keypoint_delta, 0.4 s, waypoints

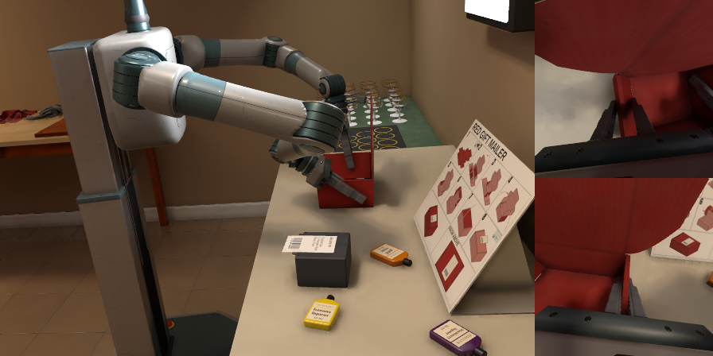R 204 600 1345, 78 60 -14, -17 0 -98, 9. L 212 581 1575, 15 95 -26, -16 -24 -96, 33. Base. Camera 632, -4 36 93, 99 11 0

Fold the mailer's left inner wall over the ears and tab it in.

R499508501505493493506493501 L493520482575498557570474525 B500500500
